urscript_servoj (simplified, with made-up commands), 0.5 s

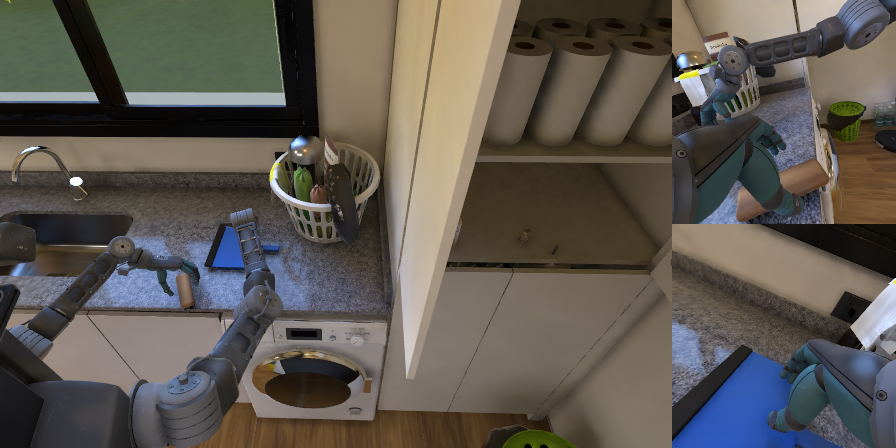R joints 60 26 -43 45 45 -51 27, 786 -315 47, 8 22 -97, 97 -24 3, 51, tips 15 14 124, 21 80 126, 4 80 125, -12 81 122. L joints 59 -4 -46 43 85 -74 -47, 580 -116 60, -32 -23 -92, -19 97 -18, 71, tips 15 -4 124, 21 -90 125, 4 -90 125, -12 -91 122. Torso joints 417. Base. Camera -292 -460 1112, 70 -14 -70, -20 -98 -1
right: servoj([1.0513, 0.4482, -0.7490, 0.7884, 0.7783, -0.8985, 0.4679])
right: rq_move(121)
right: set_thumb([0.015, 0.014, 0.124])
right: set_index([0.021, 0.080, 0.126])
right: set_middle([0.004, 0.080, 0.125])
right: set_ring([-0.012, 0.081, 0.122])
left: servoj([1.0382, -0.0659, -0.8091, 0.7425, 1.4873, -1.2997, -0.8150])
left: rq_move(67)
left: set_thumb([0.015, -0.004, 0.124])
left: set_index([0.021, -0.090, 0.125])
left: set_middle([0.004, -0.090, 0.125])
left: set_ring([-0.012, -0.091, 0.122])
set_torso([0.417])
set_base([0.000, 0.000, 0.0000])

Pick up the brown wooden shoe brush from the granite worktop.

right: servoj([0.9213, 0.6282, -0.7005, 1.0137, 0.8184, -0.9358, 0.5136])
right: set_index([0.021, 0.080, 0.125])
right: set_middle([0.004, 0.079, 0.125])
left: servoj([1.0776, -0.0485, -0.9173, 0.7148, 1.6029, -1.2638, -0.8353])
left: rq_move(66)
left: set_ring([-0.013, -0.091, 0.122])
set_base([0.000, 0.000, -0.0001])
